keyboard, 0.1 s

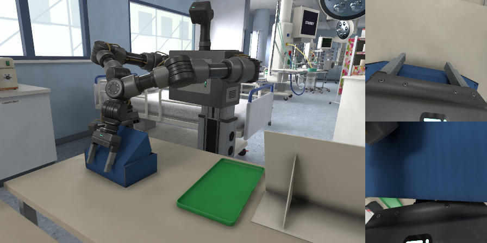R -203 360 969, 26 94 -22, -71 34 62, 0. L -302 395 818, -25 91 -32, -79 0 62, 100. Base. Camera 459, 1 27 96, 100 -2 0

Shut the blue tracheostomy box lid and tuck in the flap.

L> a2 f7 s3
